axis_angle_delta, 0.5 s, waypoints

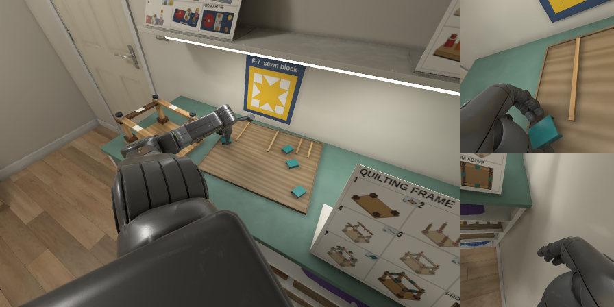R 277 -376 204, -25 4 -97, 95 -16 -26, 96, tips 15 -12 123, 21 106 124, 4 106 125, -13 107 122, -28 104 102. L 324 672 29, 0 0 -100, -32 -95 0, 43, tips 15 -18 124, 24 -76 126, 6 -76 126, -10 -40 66, -22 -39 59. Base. Head 62 46. Camera 29 72 618, 32 61 -72, 88 -47 0

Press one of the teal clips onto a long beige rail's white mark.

right position: 0.0 0.0 0.0; rotation: 0.88 0.47 0.02 0.1
left position: 0.0 0.0 -0.6; rotation: 0.39 -0.92 0.03 0.1; gripper: 3.2; thumb: 0.0 -0.6 0.0; index: 0.0 0.5 0.0; middle: 0.0 0.5 0.0; ring: 0.0 0.0 -0.1; little: 0.0 0.0 0.0
base: 0.0 0.0 0.0
